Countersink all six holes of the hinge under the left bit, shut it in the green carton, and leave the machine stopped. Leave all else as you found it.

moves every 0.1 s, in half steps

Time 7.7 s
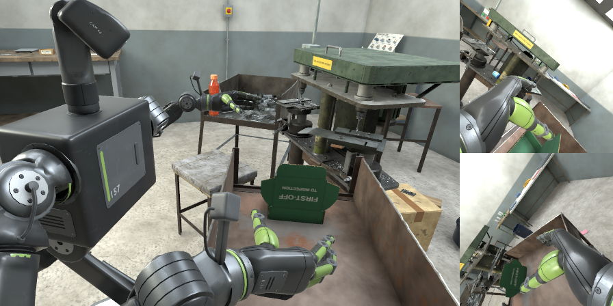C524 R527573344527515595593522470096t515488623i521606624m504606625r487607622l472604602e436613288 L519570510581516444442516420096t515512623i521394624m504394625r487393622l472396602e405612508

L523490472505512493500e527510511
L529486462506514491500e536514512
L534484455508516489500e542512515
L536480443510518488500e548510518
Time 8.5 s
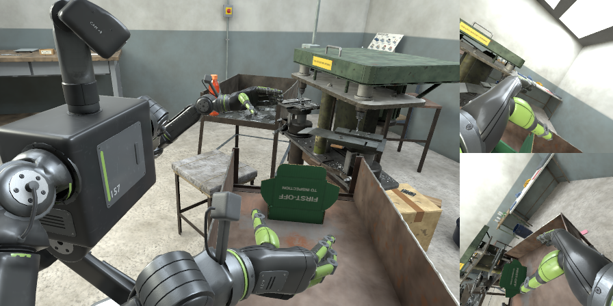C524 R527573344527515595593522470096t515488623i521606624m504606625r487607622l472604602e436613288 L533561484565512425428541444096t515512623i521394624m504394625r487393622l472396602e425616515

L530466412518526479500e574500519
L526468409518524479500e578496516
L522474408517524483500e577494511
L520480410515524486500e576494507
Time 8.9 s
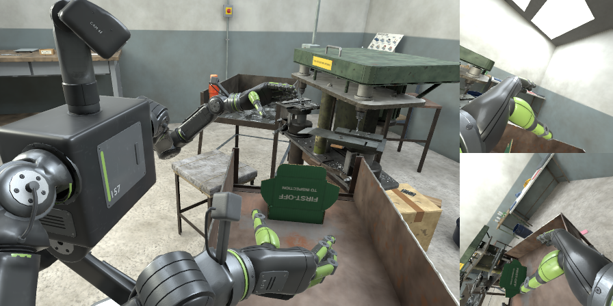C524 R527573344527515595593522470096t515488623i521606624m504606625r487607622l472604602e436613288 L538555464551514415426558465096t515512623i521394624m504394625r487393622l472396602e442615518

L517488416514522492500e573496500
L514496421513520498500e570498494
L511502423510520504500e569500490
L511506425509520508500e568500485
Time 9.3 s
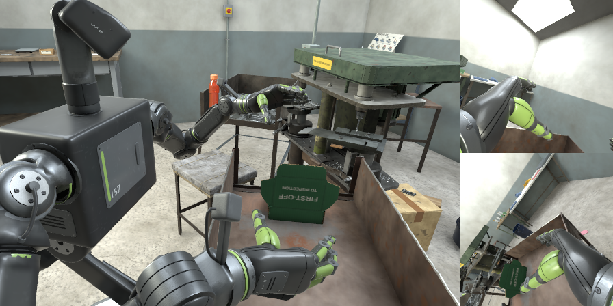C524 R527573344527515595593522470096t515488623i521606624m504606625r487607622l472604602e436613288 L540555446537520409423561482096t515512623i521394624m504394625r487393622l472396602e458614517

L511510427510518512500e569500479
L507512426512518512500e569496477
L503512423514518513500e569492477
L501510425516516513500e569484475
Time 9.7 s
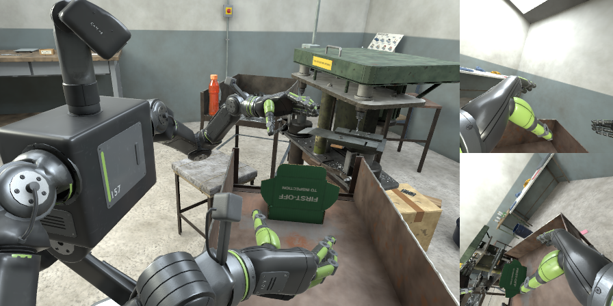C524 R527573344527515595593522470096t515488623i521606624m504606625r487607622l472604602e436613288 L541558430522532408416555499096t515512623i521394624m504394625r487393622l472396602e473613512

L499510427518514511500e569478475
L496512428523514510500e567472477
L494512432525512510500e565466477
L493512438527508509500e563460478
